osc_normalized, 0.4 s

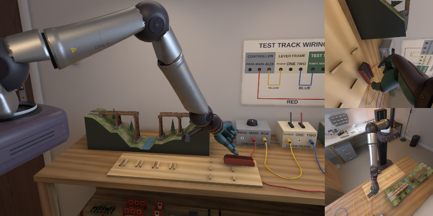R 633 -405 74, 19 -62 -76, 96 29 0, 32, tips 15 14 125, 15 79 126, 6 43 74, -10 40 66, -21 39 60. Base. Camera -330 -554 506, 88 40 -27, 40 -91 -3

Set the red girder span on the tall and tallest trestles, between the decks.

[-0.003, 0.000, -0.003, 0.000, 0.000, 0.000, 0.33, 0.000, 0.000, 0.000, 0.000, 0.000, 0.000, 0.000, 0.000, 0.000, 0.000, 0.000, 0.000, 0.000, 0.000, 0.000, 0.000, 0.000, 0.000]
